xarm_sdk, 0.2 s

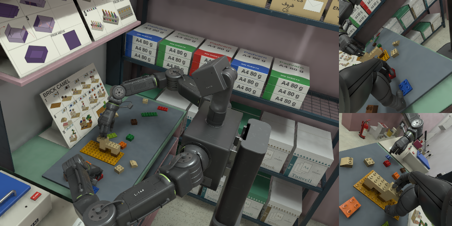R 539 -61 109, 0 0 -100, 0 100 0, 44, tips 12 11 104, 20 68 105, 5 67 105, -8 34 55, -18 32 50. L 441 199 56, 0 0 -100, 1 100 0, 26, tips 13 -13 91, 13 -66 91, 5 -36 62, -9 -34 55, -17 -33 50. Base. Camera -49 920 1024, 24 -80 -56, -92 -38 14
right.set_servo_cartesian([539.1, -60.8, 109.4, 179.9, -0.1, -179.8])
right.set_gripper_position(465)
right.move_thumb(12.4, 10.9, 104.4)
right.move_index(20.1, 67.9, 105.4)
right.move_middle(5.0, 67.2, 105.0)
right.move_ring(-8.1, 33.7, 54.9)
right.move_little(-17.5, 32.4, 49.7)
left.set_servo_cartesian([440.6, 198.6, 55.7, 179.9, -0.2, 179.2])
left.set_gripper_position(273)
left.move_thumb(13.0, -12.7, 90.8)
left.move_index(13.3, -66.0, 91.2)
left.move_middle(4.9, -36.4, 62.4)
left.move_ring(-8.5, -33.7, 55.5)
left.move_little(-17.4, -32.5, 50.1)
base.move(0.0, 0.0, 0.0)

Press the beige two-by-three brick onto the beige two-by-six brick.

right.set_servo_cartesian([538.7, -60.5, 99.0, 180.0, -0.1, -179.8])
right.set_gripper_position(468)
right.move_thumb(12.5, 11.1, 104.4)
right.move_index(20.1, 67.2, 105.5)
right.move_middle(4.9, 67.3, 105.2)
right.move_ring(-8.2, 33.9, 55.1)
right.move_little(-17.5, 32.6, 49.0)
left.set_servo_cartesian([440.2, 198.6, 55.8, 179.8, -0.2, 179.2])
left.set_gripper_position(277)
left.move_thumb(13.1, -12.8, 90.9)
left.move_index(13.4, -65.9, 91.2)
left.move_middle(4.9, -36.3, 61.7)
left.move_ring(-8.6, -33.0, 55.4)
left.move_little(-17.8, -32.6, 50.1)
base.move(-0.1, -0.1, 0.0)
